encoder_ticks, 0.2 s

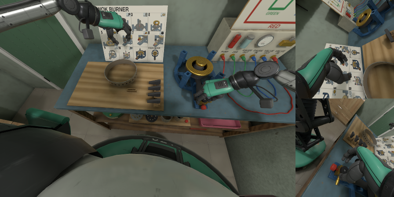R joints 64 69 -76 112 108 -63 -69, 377 -184 75, 1 0 -100, -19 98 0, 41, tips 10 15 124, 24 71 125, 6 71 126, -10 40 66, -21 39 59. L joints 99 77 -95 110 96 -39 -31, 538 262 221, 35 4 -94, -55 82 -17, 40, tips 15 -19 124, 24 -75 126, 6 -75 125, -10 -40 66, -22 -39 59. Torso joints 277. Base. Head 14 57. Camera 107 17 512, 44 13 -89, 24 -97 -2
2775,2830,1187,3322,3280,1335,1259,41,10,15,124,24,71,125,6,71,126,-10,40,66,-21,39,59,3171,2927,969,3295,3144,1608,1690,40,15,-19,124,24,-75,126,6,-75,125,-10,-40,66,-22,-39,59,277,0,0,2048,2210,2699

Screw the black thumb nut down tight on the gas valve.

2768,2864,1193,3302,3314,1318,1203,33,17,24,124,24,70,125,6,71,126,-10,40,66,-21,39,60,3170,2924,968,3291,3145,1608,1689,40,15,-19,124,24,-75,126,6,-75,125,-10,-40,66,-21,-39,59,277,0,0,2048,2209,2699
